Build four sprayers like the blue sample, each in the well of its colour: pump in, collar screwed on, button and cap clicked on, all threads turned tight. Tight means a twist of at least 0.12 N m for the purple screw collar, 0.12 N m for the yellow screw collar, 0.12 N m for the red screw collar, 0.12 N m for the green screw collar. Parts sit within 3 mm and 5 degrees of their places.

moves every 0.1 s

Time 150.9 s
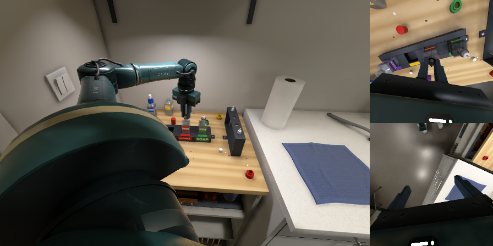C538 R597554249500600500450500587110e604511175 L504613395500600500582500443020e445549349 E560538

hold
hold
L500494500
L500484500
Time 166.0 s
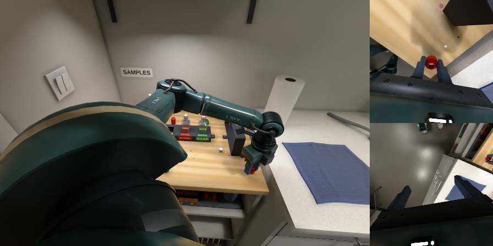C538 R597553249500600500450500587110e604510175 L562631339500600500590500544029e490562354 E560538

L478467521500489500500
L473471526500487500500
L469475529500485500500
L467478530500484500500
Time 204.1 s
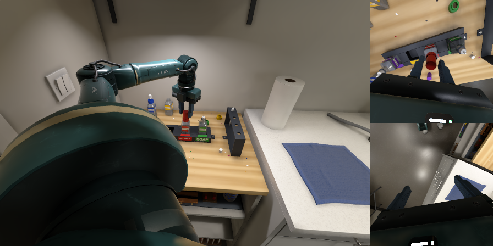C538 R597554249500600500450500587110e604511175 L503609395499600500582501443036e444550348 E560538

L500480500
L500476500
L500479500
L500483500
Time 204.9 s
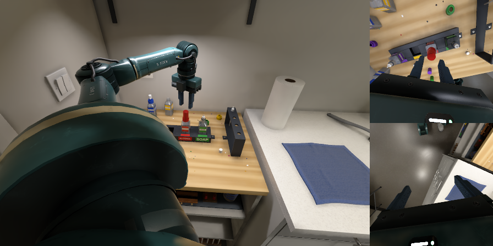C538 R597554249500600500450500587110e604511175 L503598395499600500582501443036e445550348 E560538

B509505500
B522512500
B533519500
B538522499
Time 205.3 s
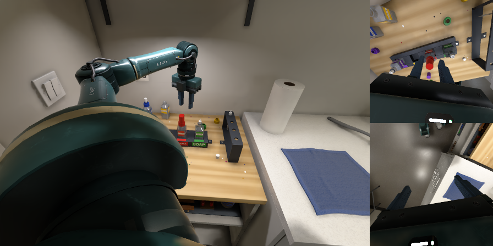C538 R597554249500600500450500587110e604511176 L504598395500600501582501443036e445550349 E560538

B533519499
B520512500
hold
hold
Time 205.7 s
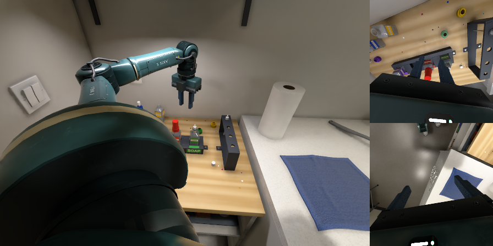C538 R597554249500600499450500587110e604511175 L503598395499600500582501443036e445550348 E560538

hold
hold
hold
hold
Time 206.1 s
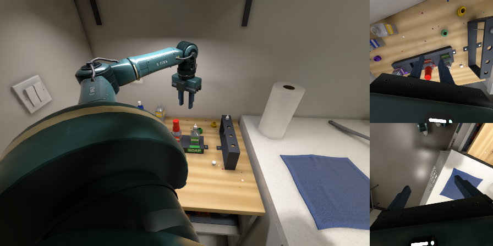C538 R597554249500600499450500587110e604511175 L503598395499600500582501443036e445550348 E560538

hold
hold
hold
L495501504499511501520
L490501507497523501500
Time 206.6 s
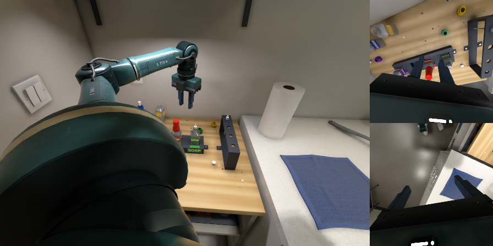C538 R597554249500600500450500587110e604511175 L503598396499600500578501438040e445550349 E560538

L485502511496534503500
L481504515497542504500
L478505517497548505500
L476504519498551506500
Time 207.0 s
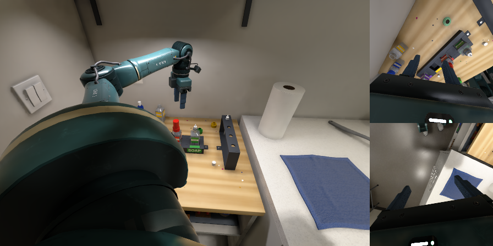C538 R597554249500600500450500587110e604511175 L495599402493600498531500405056e447552349 E560538

L477504519499552507500
L477505520501552507500
L477506521502552506500
L477506522503552506500
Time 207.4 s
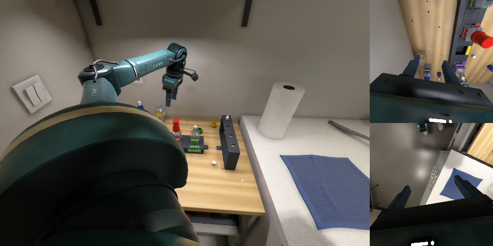C538 R597554249500600500450500587110e604511175 L485602410485599508457500410056e445550349 E560538

L479506522504552505500
L480506522505552504500
L480507522506552503500
L481509521506551502500
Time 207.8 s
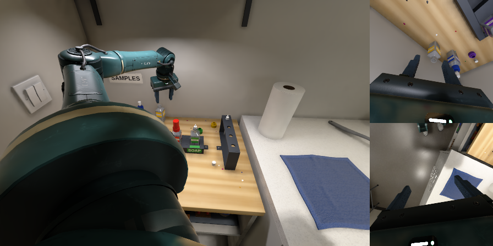C538 R597554249500600500450500587110e604511175 L476605419491596525406500465056e439539345 E560538

L484511518506546501500
L488512515505538501500
L492511510504526500500
L496510506502515500500
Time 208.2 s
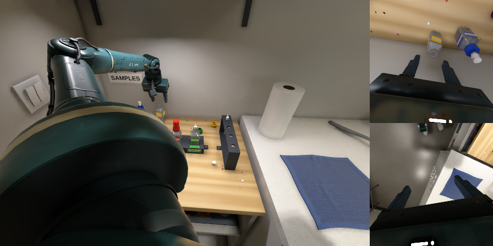C538 R597554249500600500450500587110e604511175 L471610426507594533402500520056e436535343 E560538

L498506503501506500500
hold
hold
hold
hold
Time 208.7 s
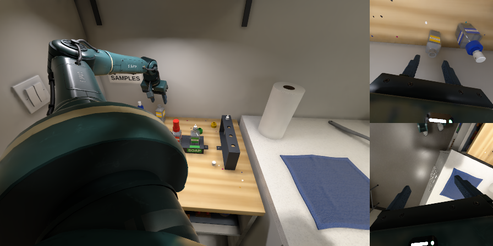C538 R597554249500600500450500587110e604511175 L470611426509594533403500525056e436536343 E560538

L500512499
L500523498500501500500
L500529498
L500527500
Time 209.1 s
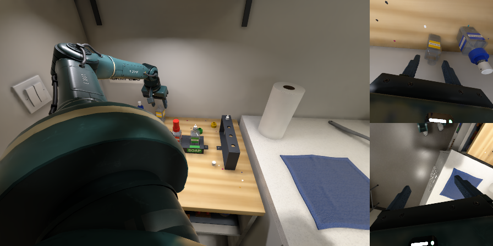C538 R597554249500600500450500587110e604511175 L470618426509594533403500526056e437538344 E560538

L500520500
L500513500
L500506500
hold
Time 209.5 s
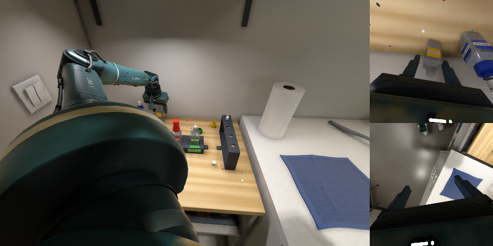C538 R597554249500600500450500587110e604511175 L470626426509594533403500526056e438541345 E560538

L500500500
L500500500500500500480
hold
hold
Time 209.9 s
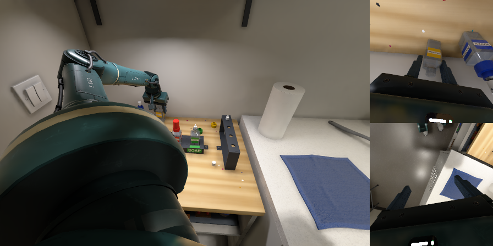C538 R597554249500600500450500587110e604511175 L470626426509594533403500526044e438542345 E560538

hold
hold
hold
L500491499
L500481496500499500500
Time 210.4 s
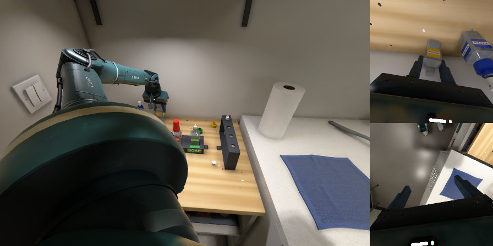C538 R597554249500600500450500587110e604511175 L470624426509594533403500526039e438541345 E560538

L501477485500498500500
L502479472500497500500
L502484462500496500500e486466482
L503489457500495500500
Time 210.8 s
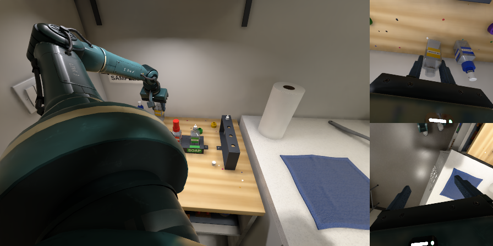C538 R597554249500600499450500587110e604511175 L471616415507594534402500522039e433528339 E560538

L503493455499495500500
L503496455499495500500
L504498455500495500500
L503499456500495500500
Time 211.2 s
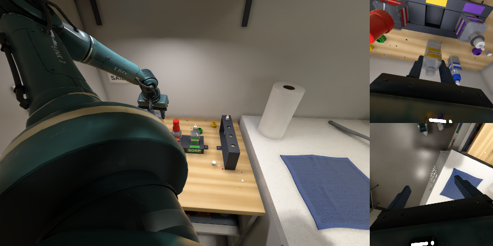C538 R597554249500600499450500587110e604511175 L473613393504594534401499513039e432515332 E560538

L503501460499496500500
L503502467499497500500
L502504478500497500500
L501505487
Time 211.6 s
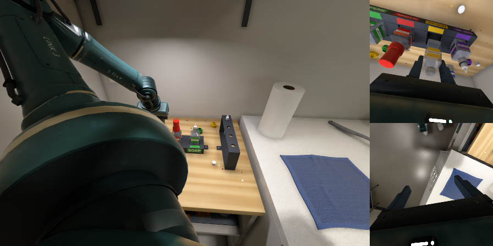C538 R597554249500600500450500587110e604511175 L473614381502594534400500508039e432509328 E560538

L500504494
L500501498
hold
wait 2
L500501499
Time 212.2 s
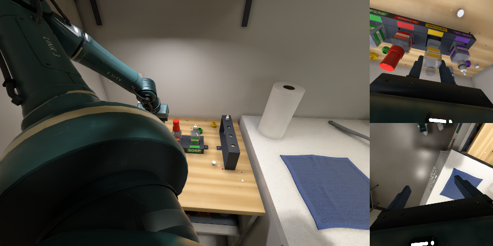C538 R597554249500600500450500587110e604511175 L473615380502594534400500508039e432509328 E560538

L501503498500499500500
L501508498
L500513499
L500518500
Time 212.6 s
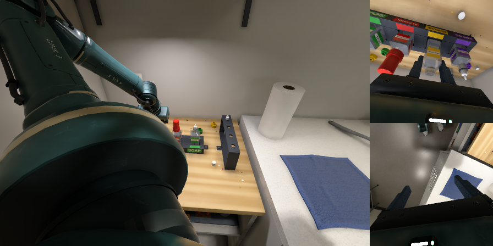C538 R597554249500600500450500587110e604511175 L474618379502594534400500508039e432511329 E560538

L500519500
L500516500
L500510500
L500505500
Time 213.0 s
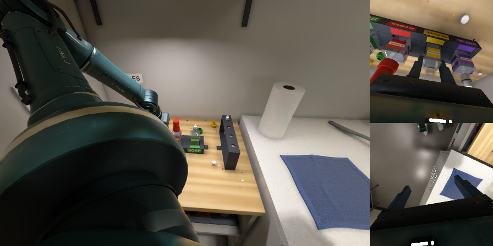C538 R597554249500600500450500587110e604511175 L474624379502594534400500508039e432515332 E560538

hold
hold
L500501501500500500500
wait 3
L500500500
hold
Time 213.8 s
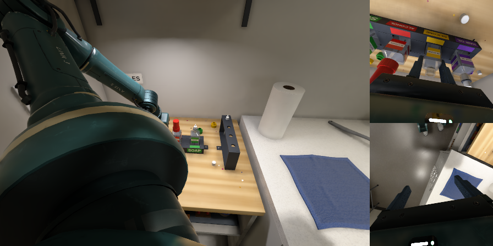C538 R597554249500600500450500587110e604511175 L474624379502594535400500507039e432515332 E560538

hold
hold
L500500500500500500512
hold
hold
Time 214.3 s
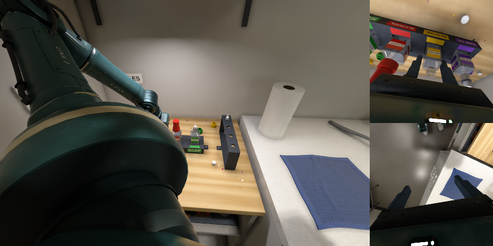C538 R597554249500600500450500587110e604511175 L474624379502594535400500507051e432515332 E560538

hold
hold
L500495500
L500486500499500500500
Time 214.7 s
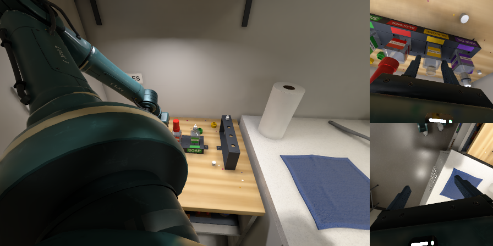C538 R597554249500600500450500587110e604511175 L474623379502594535400500507051e432514332 E560538

L501473499
L502462499
L508456501499500500500
L517456503498500500476
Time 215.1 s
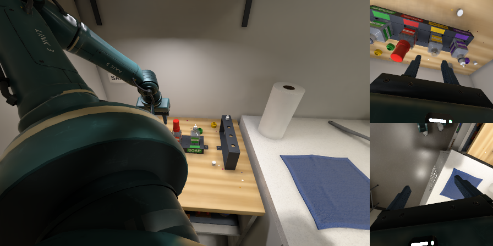C538 R597554249500600500450500587110e604511175 L476606380502594533400500507050e432505325 E560538

L529463505496500500500
L538472508495500500500
L545482509494500500500
L548489509493500500500
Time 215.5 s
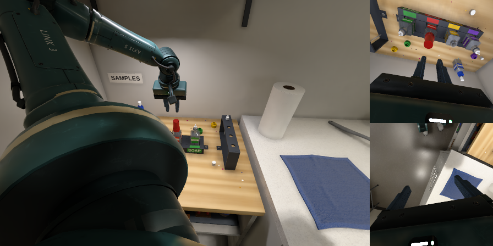C538 R597554249500600500450500587110e604511175 L493595383502597526400500508027e435506329 E560538

L549495510493500500500
L548498510494500500500
L545500509495500500500
L540502508496500500500
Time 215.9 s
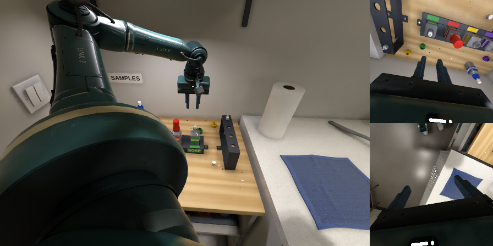C538 R597554249500600500450500587110e604511175 L512595387501599517400499507027e445519343 E560538

L537503507496501500500e536501515
L540504507495501500500e548484509
L547506508495501500500e558485508
L551510509494501499500e561497508
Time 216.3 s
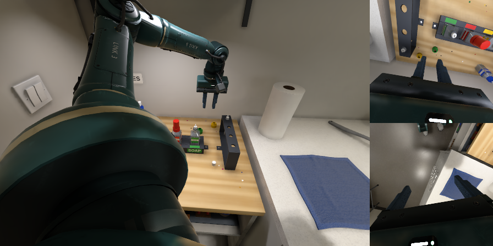C538 R597554249500600500450500587110e604511175 L529597391500600509400499507027e466516349 E560538

L551512509494500499500e561507507
L546513508495500500500
L540513506496501500500
L529511505497501499500
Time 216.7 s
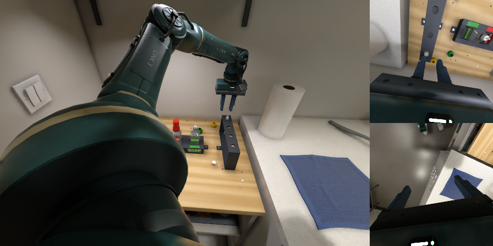C538 R597554249500600500450500587110e604511175 L545602394499600502400499507027e489521350 E560538

L518509503498500499500
L509506502
hold
hold
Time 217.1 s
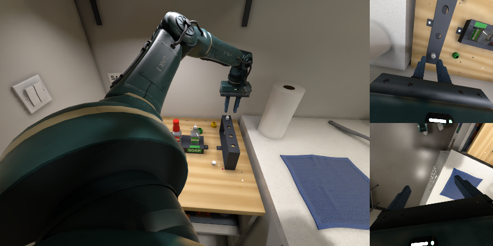C538 R597554249500600500450500587110e604511175 L551605394500600500400500507027e495525350 E560538

hold
hold
L497507500
L495515500
L496519500
